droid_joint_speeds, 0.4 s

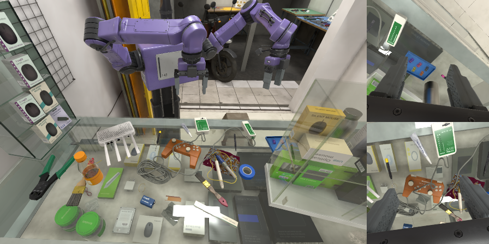R joints 136 22 68 89 -13 -110 115, 469 -59 1256, 0 0 -100, 38 93 0, 94. L joints 158 42 27 95 -25 -88 53, 530 321 1225, 18 1 -98, -4 100 0, 60. Torso joints 835. Base. Camera 989 -319 1608, -68 30 -67, 40 91 -1

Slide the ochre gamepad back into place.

[0.02, -0.07, 0.04, -0.04, 0.05, -0.05, -0.03, 0.00, 0.00, 0.00, 0.00, 0.00, 0.00, 0.00, 0.00, 0.36, -0.001, 0.000, 0.000, 0.000]
